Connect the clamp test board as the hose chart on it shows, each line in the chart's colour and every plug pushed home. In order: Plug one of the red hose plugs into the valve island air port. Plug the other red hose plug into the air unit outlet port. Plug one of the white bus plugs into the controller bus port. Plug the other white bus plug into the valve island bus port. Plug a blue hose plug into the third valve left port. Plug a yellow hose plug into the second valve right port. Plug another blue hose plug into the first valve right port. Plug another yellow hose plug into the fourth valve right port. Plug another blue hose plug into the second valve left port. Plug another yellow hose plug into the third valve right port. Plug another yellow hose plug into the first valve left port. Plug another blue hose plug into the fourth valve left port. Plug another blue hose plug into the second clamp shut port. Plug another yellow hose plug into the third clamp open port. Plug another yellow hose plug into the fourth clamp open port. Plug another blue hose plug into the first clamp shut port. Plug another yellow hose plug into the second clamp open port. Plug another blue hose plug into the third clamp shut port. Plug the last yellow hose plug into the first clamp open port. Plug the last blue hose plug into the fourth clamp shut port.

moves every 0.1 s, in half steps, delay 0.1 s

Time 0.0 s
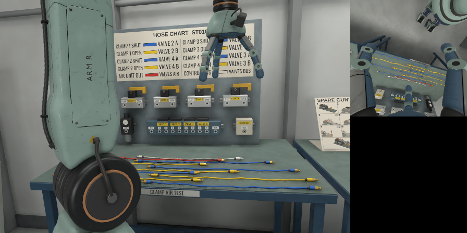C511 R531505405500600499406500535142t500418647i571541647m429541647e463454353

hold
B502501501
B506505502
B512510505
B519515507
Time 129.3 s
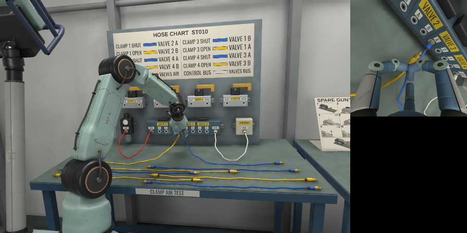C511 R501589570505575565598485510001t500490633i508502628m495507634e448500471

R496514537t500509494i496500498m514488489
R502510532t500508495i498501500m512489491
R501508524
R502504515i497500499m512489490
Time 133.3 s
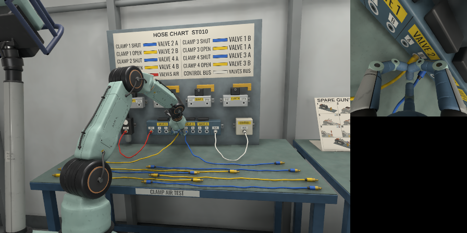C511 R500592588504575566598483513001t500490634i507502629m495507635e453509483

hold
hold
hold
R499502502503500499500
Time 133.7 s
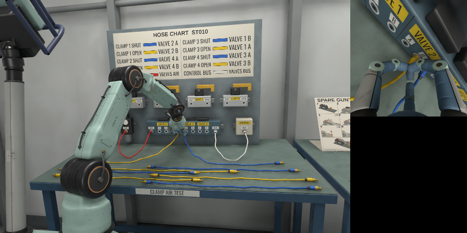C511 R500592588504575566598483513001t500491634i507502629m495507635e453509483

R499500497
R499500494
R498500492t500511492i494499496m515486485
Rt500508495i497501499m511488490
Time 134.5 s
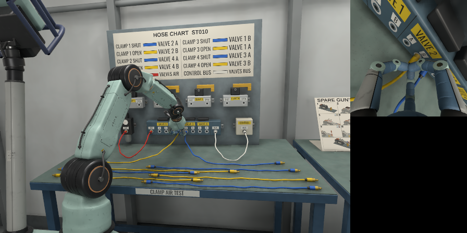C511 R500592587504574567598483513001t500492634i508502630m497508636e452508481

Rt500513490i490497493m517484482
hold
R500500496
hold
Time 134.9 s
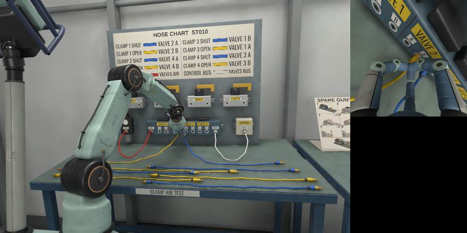C511 R500592587504574567598483513000t500492634i508502630m497508636e452508481

Rm518486482
Rt500508493i494499496m512489487
R501498498t500498496i501503500m500496493
R499498497t500491498i507506502m490502496
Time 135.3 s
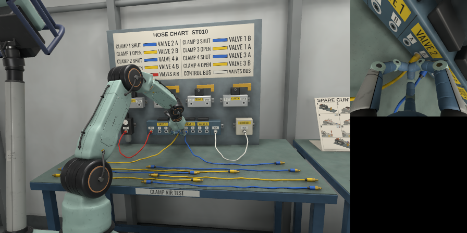C511 R500592587504574567598483513000t500492634i508502630m497508636e452508481

R500498493t500490499i508507503m488503497
R499498487t500491500m487502499
R499498487m489501500
R499494487i503502501m491501500
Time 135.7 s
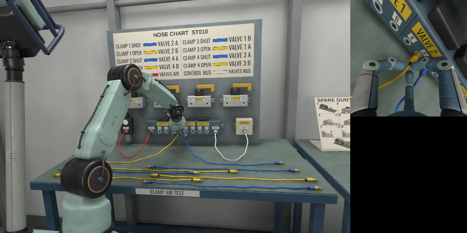C511 R500592586504574567598483513017t500482633i514508632m487510632e452507481

R498486485m493501500
R497472475m498501500
R495458466m503500501
R494458464500496500500
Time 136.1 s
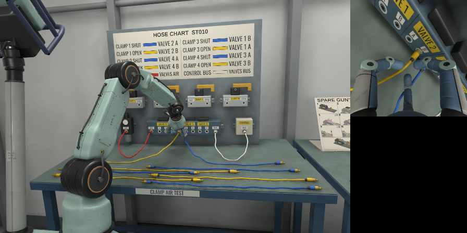C511 R499588582504574567598483513026t500480632i517510633m478510632e450504477

R495468466498490499500
R496470465498480496500m502500500
R495470459499470494500
R494472454499464494500m501500500
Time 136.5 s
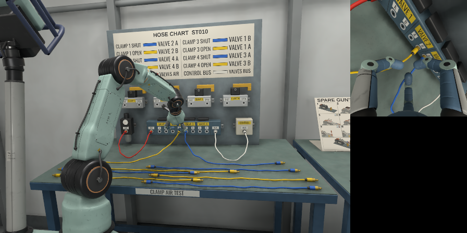C511 R498580574500575567596482520024t500480632i517510633m482510633e447500471

R491480454499464494500
R489492453497464493500
R486502454497462493500
R486508454497462493500
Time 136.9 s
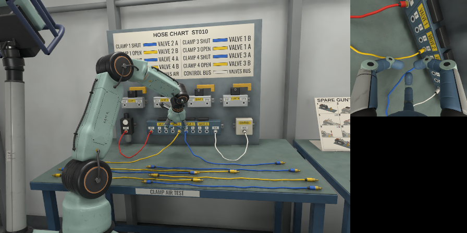C511 R495576564486575564586477545024t500480632i517510633m483510633e447498466

R485512455496462495500
R484516454498462496500
R484516454499462494500
R484516454497462493500
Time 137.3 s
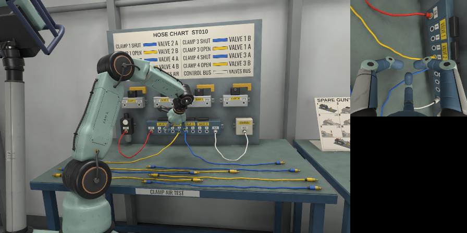C511 R491579553472577557569475568024t500480632i517510633m483510633e448497465

R483516456497462493500
R484516457497464493500
R484516457497464493500
R483516456497462493500
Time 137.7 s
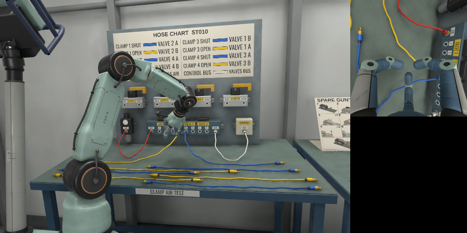C511 R487582543461580546545473585024t500480632i517510633m483510633e449498465

R483516456497462493500
R484516457499464494500
R484516454499464494500
R483516456497462493500
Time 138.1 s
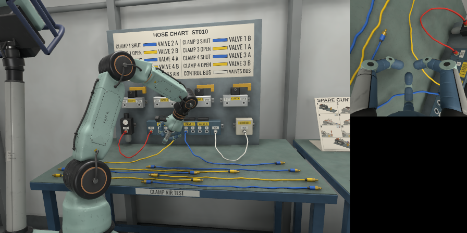C511 R483585533454582534519472594024t500480632i517510633m483510633e449497464

R483516456497462493500
R482522458497462493500
R483528463497464493500
R485546474496470495500
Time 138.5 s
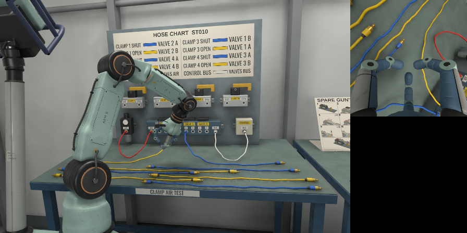C511 R478590523451585519490473596024t500480632i517510633m483510633e448497464

R486564484498476496500
R488566493499486497500
R489556498
R493538500
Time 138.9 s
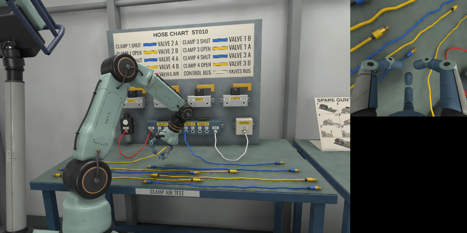C511 R475602519450586509472475593024t500480632i517510633m483510633e451499468

R497522501
R497512501
hold
R500502500
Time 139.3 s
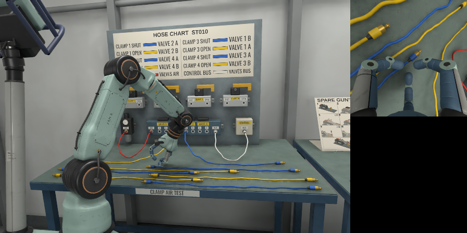C511 R474608519450586509472475593024t500480632i517510633m483510633e452501469

hold
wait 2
R497502501
R493506503
R492508502500498500500
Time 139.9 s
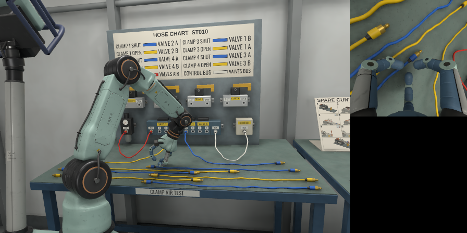C511 R474608519451587509472475593024t500480632i517510633m483510633e452501470

R492508502
R492506502
R491506504
R491508504
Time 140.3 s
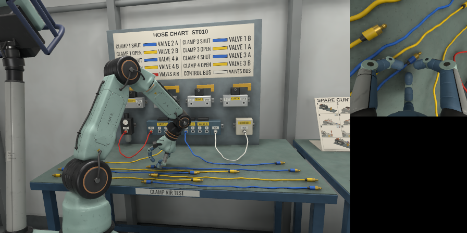C511 R472610520451587508471475592024t500480632i517510633m483510633e452501470

R493508503
R493506503500498500500
R492508502
R492510502
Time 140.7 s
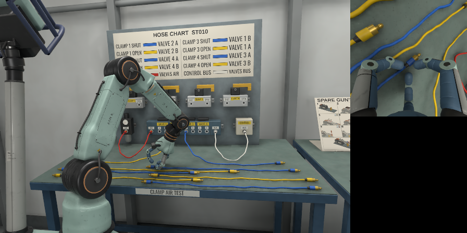C511 R470612520451587508470475592024t500480632i517510633m483510633e452501471

R493510503
R496508502
R500508500
R500498500t500500501
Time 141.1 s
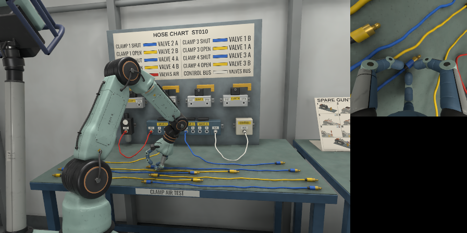C511 R469613521451587507470475592024t500480632i517510633m483510633e452502472

hold
Rt500499501
R500502500
hold
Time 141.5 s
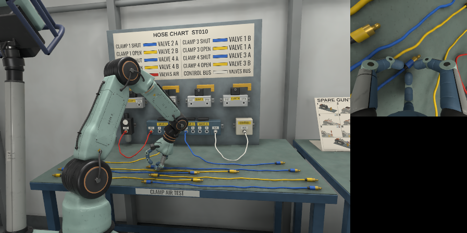C511 R469613521451587507470475592024t500480633i517510633m483510633e452502472

hold
R500506500500500500500t500505500i496497500m504497500
R500512500
R500512500t500505500i496497500m504497500
R499510502t500504501i495497500m505498500
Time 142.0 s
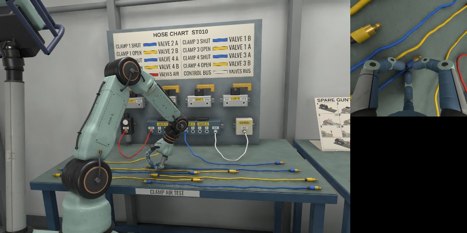C511 R469614520451587507470476592017t500484632i515508633m486508633e452502472

R498512503t500504501m505498500
R498514503t500504501m505498500
R499514502t500499500m505497500
Rm500499500
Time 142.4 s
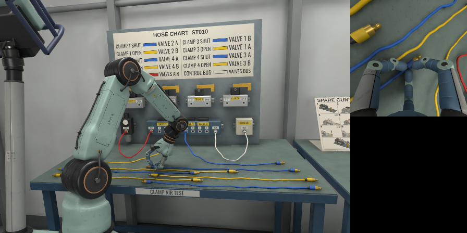C511 R469614520451587507470475592011t500488633i515507633m490506633e452502472

hold
R499512502t500502499i496500498m504498497
R499502502t500506497i492497495m509495493
R499490502t500509495i487494492m514492490
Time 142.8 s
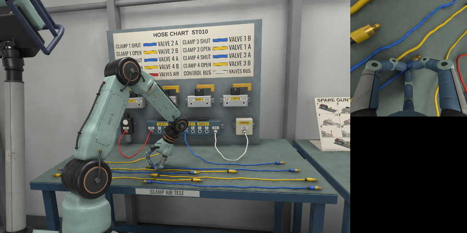C511 R469614520451587507470475592011t500487632i515507632m490506633e452502472

R500474500t500510494i487494492m514491489
R503462499t500508495i493496497m511492491
R508452498t500506496i497499500m509492492
R513450499t500507496m510492492
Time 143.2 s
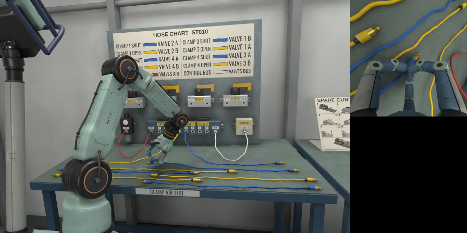C511 R469607520451587508470475592002t500489632i506502627m493506633e450500470

R507468500
R502490501
Ri497499499
hold
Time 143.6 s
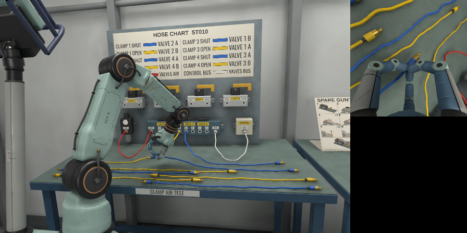C511 R471602520451587507470475592002t500490632i506502628m493507633e448499467

R499500502t500507495
R489502507
R477506514
R463508522
R453510530
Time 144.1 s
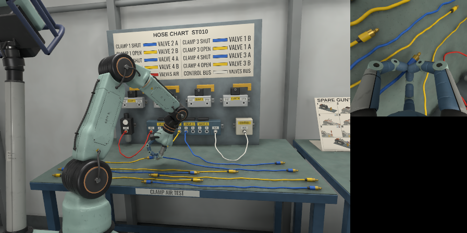C511 R468602522451587507470475592001t500490632i506502628m493507633e448499468

R449514532
R450516530
R465518523
R480522513t500508495i495498498m512491490
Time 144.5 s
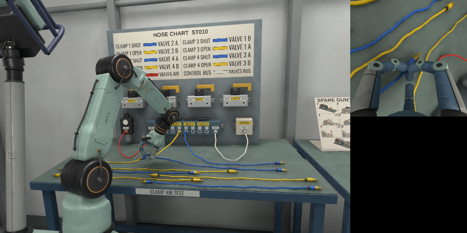C511 R458605529451587507470476592001t500490632i506502628m493507633e445499470

R491528506i496499498m511491491
R497530501
R500524500i496499498
R500516500
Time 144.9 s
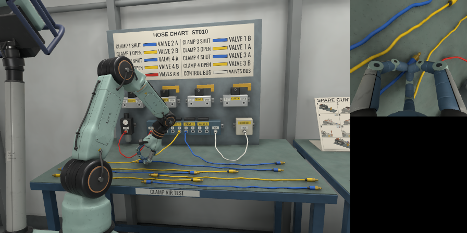C511 R455611531451587507470475592001t500490633i506502628m493507634e446501473

R501510498t500504497i500501500m506494494
R501504498t500496499i506505503m497499497
Rt500491501i511507504m490503499
Rt500490501i511508505m489504499
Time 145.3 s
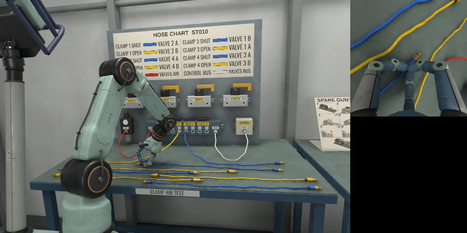C511 R455613531451587507470475592003t500489632i507503628m493507633e447502474

Rt500493501
Rt500497499i503502501m496502500
Rt500500499
R500498500
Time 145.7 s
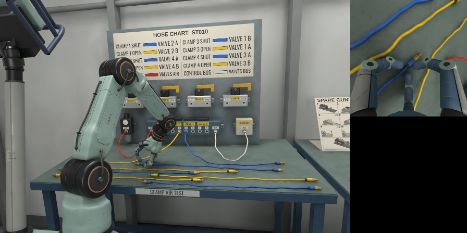C511 R455613531451587508470475592024t500480633i517510633m483510632e447502474

R500494500
R500488500
R503484499
R506480499
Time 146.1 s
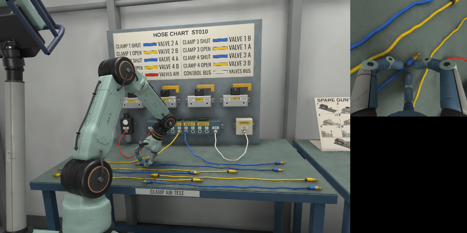C511 R455612531451587507470475592024t500480632i517510633m483510632e446501474

R513482499
R519488500
R517494499
R513496499
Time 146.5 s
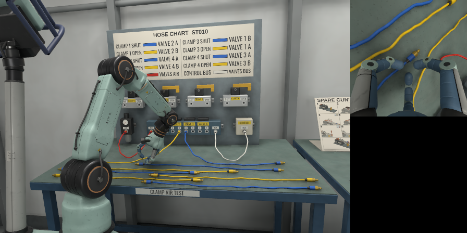C511 R459608530451587508470475592024t500480632i517510633m483510632e446501472

hold
R503500499
hold
hold
hold
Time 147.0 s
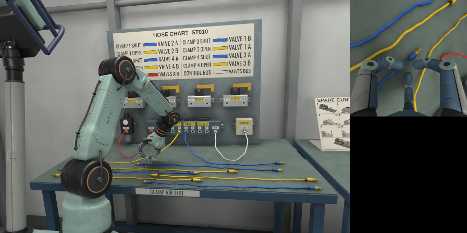C511 R460608530451587507470475592024t500480632i517510633m483510632e447501472

hold
R494504501500498500500
R492508502500496500500
R492508502500496500500
R493508500500496500500
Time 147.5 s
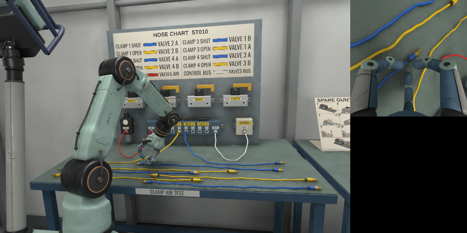C511 R459609530451587507469475592024t500480632i517510633m483510632e447501473

R491508499
R491508499500496500500
R492508502
R492508502500496500500
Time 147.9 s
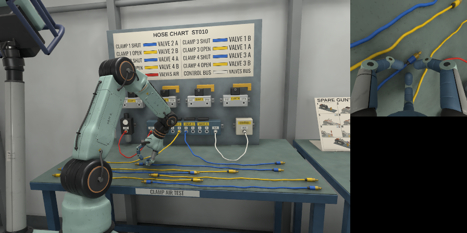C511 R457611530451587505466475591024t500480632i517510633m483510632e447501474

R493508500
R493510500500498500500
R494510501500498500500
R497508501
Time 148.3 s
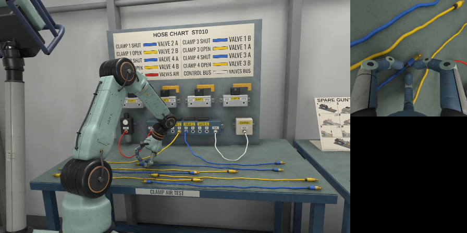C511 R455613530450587504464475590024t500480632i517510633m483510632e447502475

R500508500
R500508500
R500508500
R500500500
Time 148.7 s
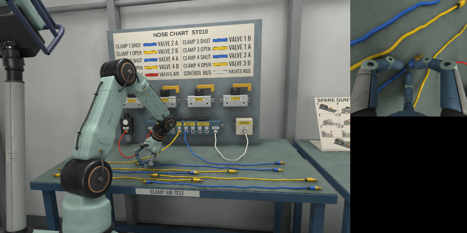C511 R455614530450587504464475590024t500480632i518510632m483510632e447503476

Rm500500501
hold
hold
hold
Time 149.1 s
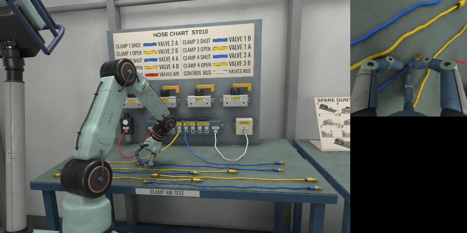C511 R455614530450587504464475590024t500480632i517510632m483510633e447503476

hold
R500506500t500505500i496497500m504497500
R500510500
R500512500m504497500
R500514500t500504500m504497500
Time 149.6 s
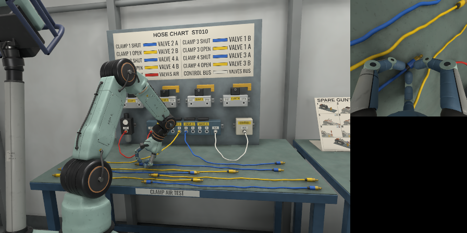C511 R455614530450587504464475590019t500484632i518509632m486508633e448503476

R500516500m504497500
Rt500504501i499501501m504497500
R499516502t500504500i500501501m505498500
Rt500498500m505498500
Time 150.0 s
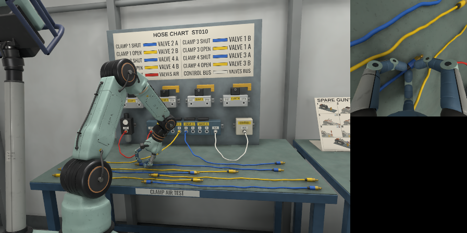C511 R455615530450587504464475590014t500488632i519510632m490506633e448503476

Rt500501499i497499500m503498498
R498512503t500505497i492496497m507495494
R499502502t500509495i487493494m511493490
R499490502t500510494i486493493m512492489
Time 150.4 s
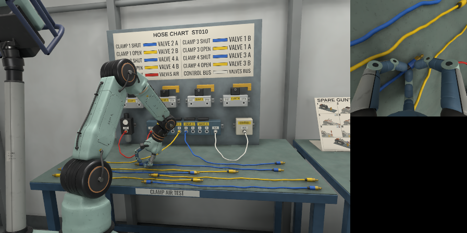C511 R455615530450587504464475590012t500489632i519510631m492505632e448503476

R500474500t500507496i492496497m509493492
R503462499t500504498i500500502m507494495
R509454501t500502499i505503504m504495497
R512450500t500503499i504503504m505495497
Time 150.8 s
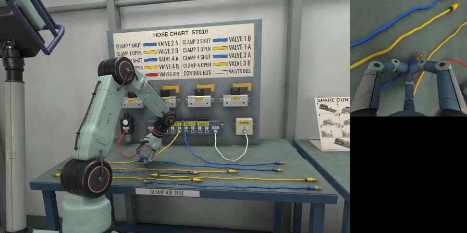C511 R456608530450587504464475590003t500491632i509505627m493506632e446501474

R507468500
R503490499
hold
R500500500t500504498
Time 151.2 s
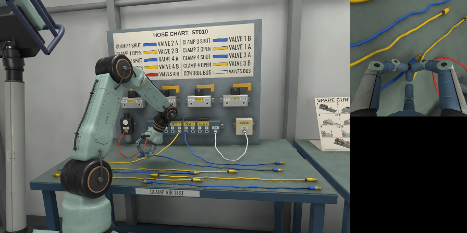C511 R457603530450587504464475590006t500490633i512507630m493506633e445499471

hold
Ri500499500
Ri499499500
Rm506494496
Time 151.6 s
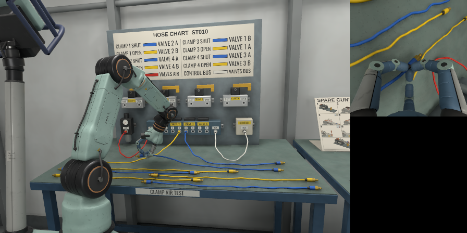C511 R457603530450587504464475590006t500491633i512507630m493507633e445499471

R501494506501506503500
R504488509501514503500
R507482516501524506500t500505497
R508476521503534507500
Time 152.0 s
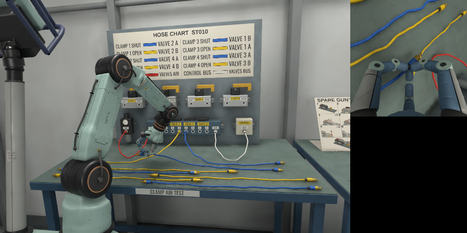C511 R457601532449586508471474592005t500490633i511506630m493506634e445499470

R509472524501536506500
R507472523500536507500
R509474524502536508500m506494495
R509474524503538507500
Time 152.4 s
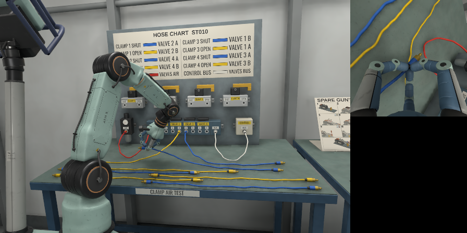C511 R459595538449583523498473596005t500491633i511506630m493506634e444497467

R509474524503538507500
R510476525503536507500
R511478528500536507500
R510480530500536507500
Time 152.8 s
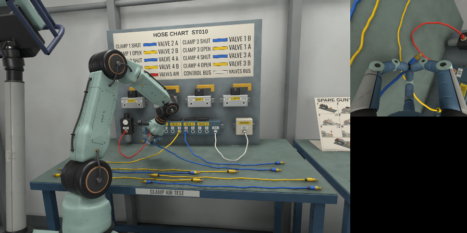C511 R462590544454580538526472592005t500491633i511506630m493506634e442496464

R510482530503536507500
R511484531503538507500m506494495
R511486531501538506500
R511488531501536506500
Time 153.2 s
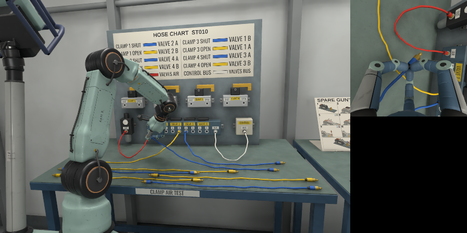C511 R465586551462578550553473581005t500491633i511506630m493506634e440494462

R513490532503536507500
R515492533503536507500
R515496533503536507500
R515500533501538506500
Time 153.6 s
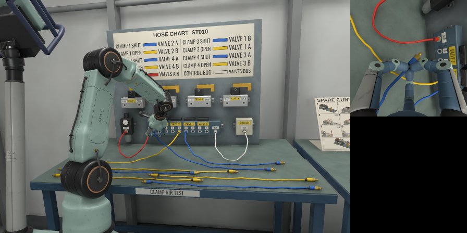C511 R468584558474575560574475563005t500491633i511506630m493506634e438494461

R513504532501536506500
R513506532503536507500
R514510530503536507500
R516514531501536506500
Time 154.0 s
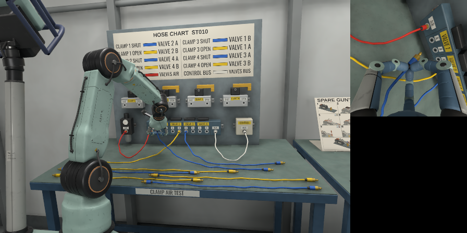C511 R472585566488574566589479540005t500491633i511506630m493506634e438494462

R521520539500530504500
R523526547501522503500
R520526548502514501500
R513518543
